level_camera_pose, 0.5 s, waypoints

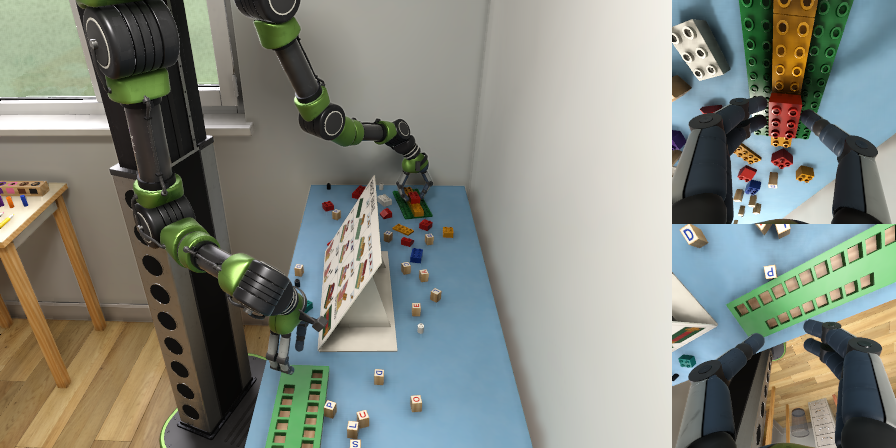R -115 786 777, 0 100 0, -41 0 -91, 43, tips 0 -31 145, 12 30 147, -12 30 147. L 237 906 1634, -2 99 -14, 99 3 12, 37, tips 0 27 145, 12 -26 146, -12 -27 146. Base. Camera 1693, -2 53 85, 100 3 0
R471696444500600500459500409043t500500500i500500500m500500500 L559727658498599486599503512037t500500500i500500500m500500500 B500500500

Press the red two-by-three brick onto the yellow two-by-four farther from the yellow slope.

R471696444500600500459500409044i500501500m500501500 L562721659499600492599502512041t500502501i500499500m500499500
